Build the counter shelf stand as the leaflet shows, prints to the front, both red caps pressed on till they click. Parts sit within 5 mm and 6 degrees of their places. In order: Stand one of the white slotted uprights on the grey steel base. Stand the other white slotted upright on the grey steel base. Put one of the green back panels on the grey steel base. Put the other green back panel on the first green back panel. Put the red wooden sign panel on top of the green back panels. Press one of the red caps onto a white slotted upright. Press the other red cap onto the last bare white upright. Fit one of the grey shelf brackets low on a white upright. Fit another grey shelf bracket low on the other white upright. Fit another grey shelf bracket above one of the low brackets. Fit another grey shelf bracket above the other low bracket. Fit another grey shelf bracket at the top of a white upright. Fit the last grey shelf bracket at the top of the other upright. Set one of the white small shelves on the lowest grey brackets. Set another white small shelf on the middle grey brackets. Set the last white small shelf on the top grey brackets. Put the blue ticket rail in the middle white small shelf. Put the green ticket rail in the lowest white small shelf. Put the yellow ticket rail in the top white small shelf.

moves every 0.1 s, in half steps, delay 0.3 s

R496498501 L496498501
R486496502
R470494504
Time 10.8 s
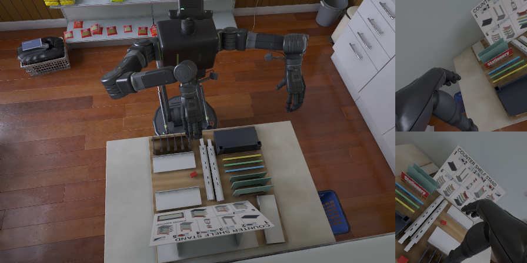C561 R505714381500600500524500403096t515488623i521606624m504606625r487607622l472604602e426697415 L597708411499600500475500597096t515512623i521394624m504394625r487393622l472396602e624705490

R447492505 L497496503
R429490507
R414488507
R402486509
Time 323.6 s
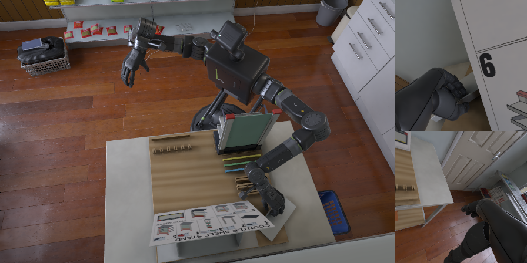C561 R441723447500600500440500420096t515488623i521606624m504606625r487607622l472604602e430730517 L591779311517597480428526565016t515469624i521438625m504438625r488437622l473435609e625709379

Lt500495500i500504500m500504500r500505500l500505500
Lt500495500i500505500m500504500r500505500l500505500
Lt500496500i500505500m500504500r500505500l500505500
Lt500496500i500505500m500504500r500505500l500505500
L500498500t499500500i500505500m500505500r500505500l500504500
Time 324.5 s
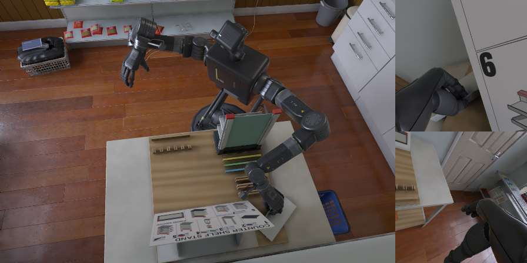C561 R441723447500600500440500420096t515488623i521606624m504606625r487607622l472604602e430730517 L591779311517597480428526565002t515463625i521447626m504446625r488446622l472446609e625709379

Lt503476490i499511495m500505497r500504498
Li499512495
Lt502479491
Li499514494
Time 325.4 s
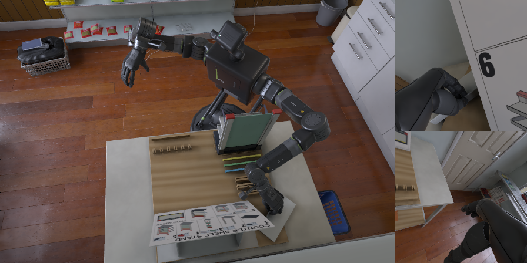C561 R441723447500600500440500420096t515488623i521606624m504606625r487607622l472604602e430730517 L591779311517597480428526565000t515459624i521446625m504446625r487447621l472449609e625709379

L496466506
L494454508
L494448508
L499444511
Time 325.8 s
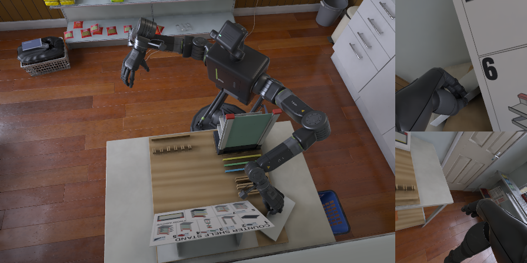C561 R441723447500600500440500420096t515488623i521606624m504606625r487607622l472604602e430730517 L590776312516597480428525565000t515459624i521445625m504446624r487448621l472449609e626708380

L506446517502502499500
L515436527506506500500
L521424539509508501500
L523410551509512501500
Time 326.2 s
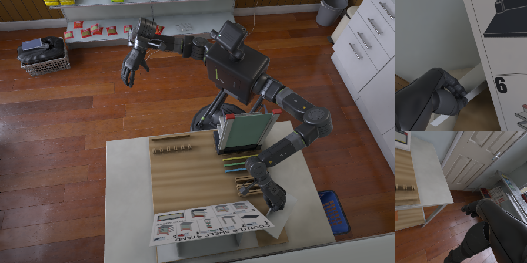C561 R441723447500600500440500420096t515488623i521606624m504606625r487607622l472604602e430730517 L590766314516597480428525565000t515459624i521445625m504446624r487448621l472449609e627704383

L517402558511516501500
L502396558508520499500
L487396557504522499500
L467398553499526496500
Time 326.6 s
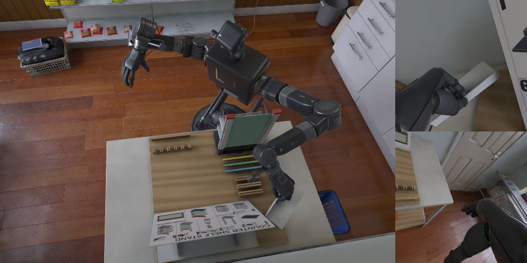C561 R441723447500600500440500420096t515488623i521606624m504606625r487607622l472604602e430730517 L594749323514598485434520572000t515459624i521445625m504446624r487448621l472449609e638700390

L451402550496528495500
L437406546492532496500
L430412544491532497500t501480492r501503499
L425416541489534497500
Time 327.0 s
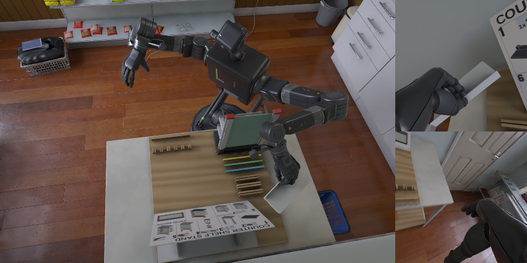C561 R441723447500600500440500420096t515488623i521606624m504606625r487607622l472604602e430730517 L588729333513598483448521583000t515459624i521445625m504446624r487448621l472449609e640694397

L423418542487536498500
L424422544487538500500e478474516
L425424548489538499500e482478514
L430428548489540499500
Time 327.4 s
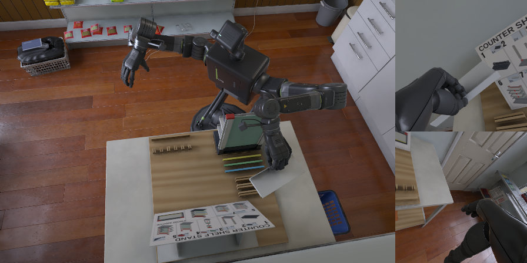C561 R440723447500600500440500420096t515488623i521606624m504606625r487607622l472604602e430730516 L573712341510596473469529591000t515459624i521445625m504446624r488448621l472449609e635686402

L433430547490540501500
L442434547492540501500
L445440545494538500500
L454448540494534502500
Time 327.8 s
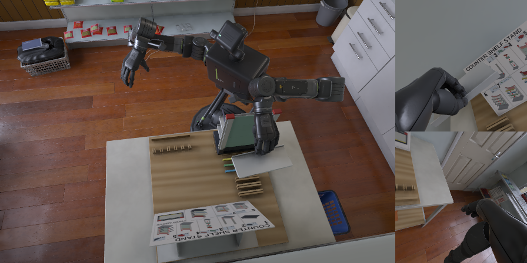C561 R440723447500600500440500420096t515488623i521606624m504606625r487607622l472604602e430730516 L558698350502593464495536593000t515459624i521445625m504446624r488448621l472449609e632681405

L461456536494528502500
L471464528496522501500
L480472521498518501500
L489484512
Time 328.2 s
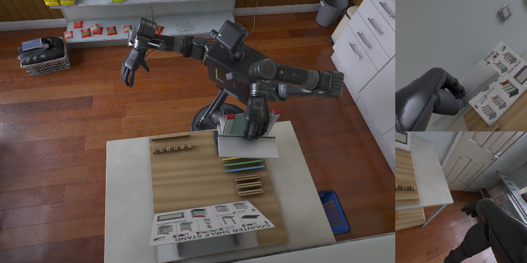C561 R440723447500600500440500420096t515488623i521606624m504606625r487607622l472604602e430730516 L547687358493592461517539590000t515459624i521445625m504446624r488448621l472449609e630679408

hold
hold
hold
hold
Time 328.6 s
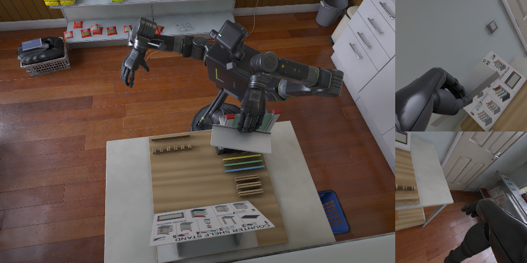C561 R440723447500600500440500420096t515488623i521606624m504606625r487607622l472604602e430730516 L544684361490592461524540588000t515459624i521445625m504446624r488448621l472449609e629678408

hold
L505498503
L504500501
hold
L503498501
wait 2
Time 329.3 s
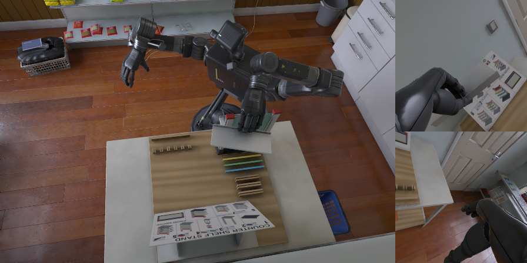C561 R440723447500600500440500420096t515488623i521606624m504606625r487607622l472604602e430730516 L544684361490592461524540588000t515459624i521445625m504446624r488448621l472449609e629678408

B500498503
B498492510
B496483522
B495473534
B494464545
B492457554
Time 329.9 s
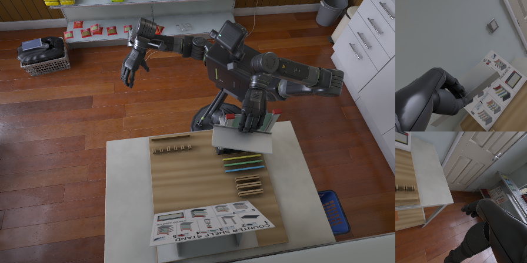C561 R441723446500600500441500419096t515488623i521606624m504606625r487607622l472604602e429730516 L545684361490592461523540589000t515459624i521445625m504446624r488448621l472449609e630678410

B491451562
B491445569
B491440576
B491438579
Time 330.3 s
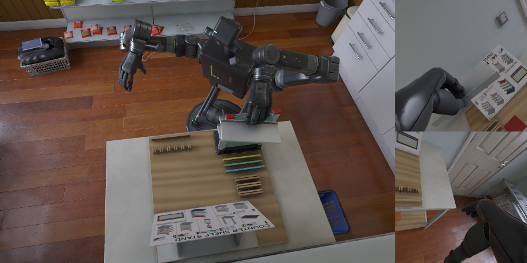C561 R438723441500600500453500412096t515488623i521606624m504606625r487607622l472604602e414730506 L553684372496592460510540591000t515459624i521445625m504446624r488448621l472449609e630678435

B491436581
Lt500481492i499515494m500504499 B491436580
B491438579
B491441576
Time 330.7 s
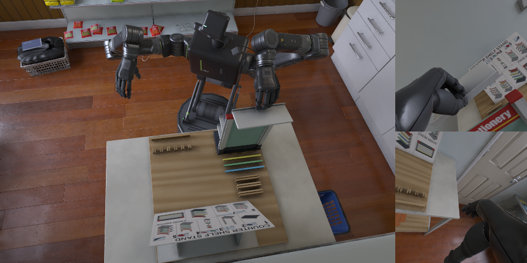C561 R435723431500600500474500403096t515488623i521606624m504606625r487607622l472604602e398730489 L563684389505592460490540591000t515459624i521445625m504446624r488448621l472449609e624678469

B491444571
B492450563
B493457555
B493464546
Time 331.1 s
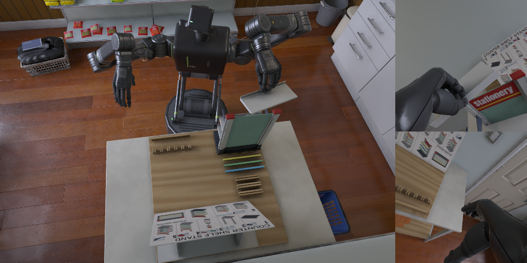C561 R435723420500600500497500400096t515488623i521606624m504606625r487607622l472604602e386730469 L569684409514592462469540586000t515459624i520445626m504447625r488448621l472449609e610678499

B494472535
Li500516493 B496481524
B499491512
hold
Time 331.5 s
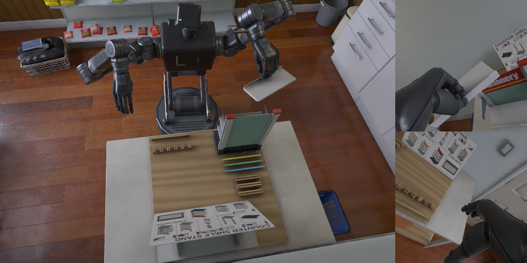C561 R436724413500600500512500401096t515488623i521606624m504606625r487607622l472604602e381730455 L570684422519592465457540581000t515459624i520445626m504447625r488448621l472449609e599678517

hold
hold
hold
hold
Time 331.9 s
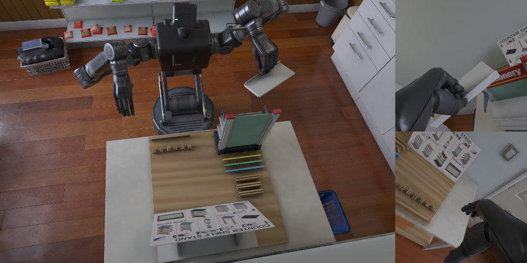C561 R437723412500600500515500401096t515488623i521606624m504606625r487607622l472604602e380730453 L571684425520592466454540579000t515459624i520446626m504447625r488448621l472449609e597678519

hold
hold
hold
hold
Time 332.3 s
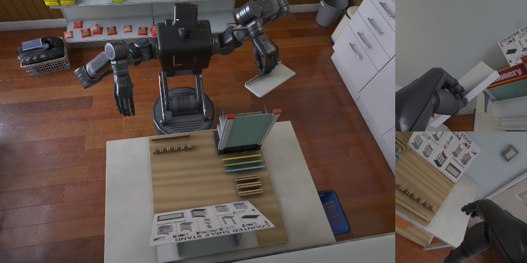C561 R436723412500600500515500401096t515488623i521606624m504606625r487607622l472604602e380730453 L570684425520592465454540579000t515459624i520446626m504447625r488448621l472449609e597678519

hold
L509506510500506500500
L521516518498512501500
L535530529499520503500
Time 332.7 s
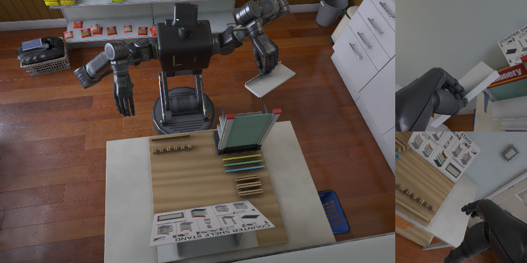C561 R437723412500600500515500401096t515488623i521606624m504606625r487607622l472604602e380730453 L570684425520592466454540579000t515459624i520446626m504447625r488448621l472449609e597678519

L541542535499526503500
L526566529499530498500
L497580518499532496500
L453582499498532494500
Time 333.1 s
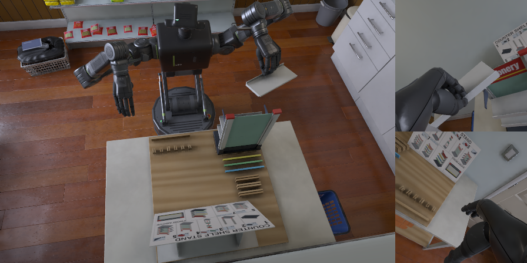C561 R436723412500600500515500401096t515488623i521606624m504606625r487607622l472604602e380730453 L576690430515592463464540584000t515459624i520446626m504447625r488448621l472449609e607687525

L423568483498528494500
L412556468497526492500e489488461
L420546457498524494500
L446532450499518496500
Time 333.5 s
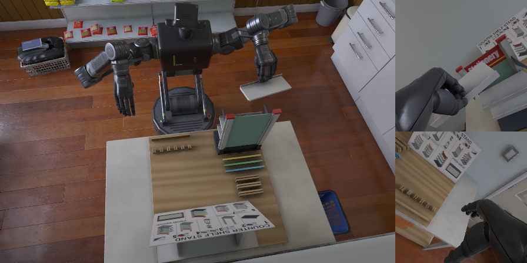C561 R437723412500600500515500401096t515488623i521606624m504606625r487607622l472604602e380730453 L572704431510591459482542589000t515459624i520446626m504447625r488448621l472449609e614696527

L470520449499510498500
L489510455
L499504466498502501500
L503498482
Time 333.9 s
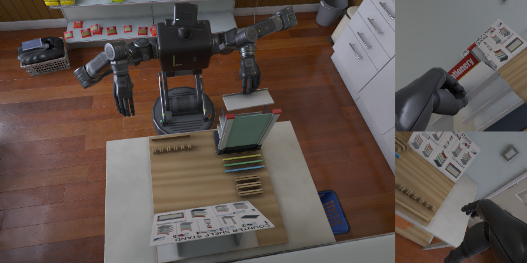C561 R437723412500600500515500401096t515488623i521606624m504606625r487607622l472604602e380730453 L557713420508590457497543590000t515459624i520446626m504447625r488448621l472449609e610692517

L503496495
hold
hold
hold
